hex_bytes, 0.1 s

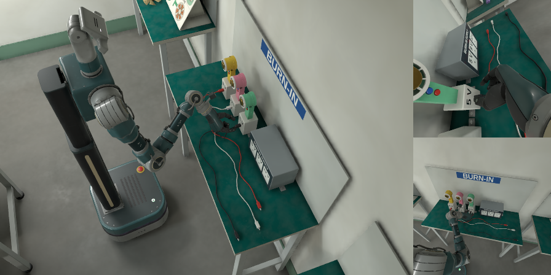R 116 1510 1031, 82 52 24, 8 31 -95, 18, tips 16 24 124, 15 69 125, 6 43 75, -10 40 68, -21 39 59. Base. Camera 2396, 0 84 54, 100 0 0

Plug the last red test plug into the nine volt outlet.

8148217C182774677CD518008008008008008008008008008017FD7F3800800800800800800
